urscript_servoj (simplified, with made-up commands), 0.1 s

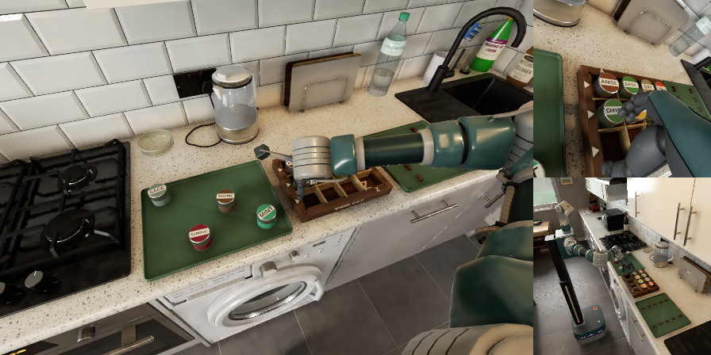R joints 97 64 -116 123 -136 80 -74, 486 -267 1002, -1 0 -100, 80 -60 -1, 66, tips 15 6 125, 24 87 125, 7 88 125, -10 40 66, -21 39 60. Torso joints 789. Base. Head -20 49. Camera 126 -32 1508, 62 -22 -75, -34 -94 0
servoj([1.6971, 1.1237, -2.0266, 2.1553, -2.3659, 1.3966, -1.2915])
rq_move(80)
set_thumb([0.015, 0.006, 0.125])
set_index([0.024, 0.087, 0.125])
set_middle([0.007, 0.088, 0.125])
set_ring([-0.010, 0.040, 0.066])
set_little([-0.021, 0.039, 0.060])
set_torso([0.789])
set_base([0.000, 0.000, 0.0000])
set_head([-0.3503, 0.8485])

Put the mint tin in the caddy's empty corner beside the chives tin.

servoj([1.6984, 0.9953, -2.0349, 2.2205, -2.3498, 1.4556, -1.1919])
rq_move(79)
set_little([-0.021, 0.039, 0.059])
set_torso([0.788])
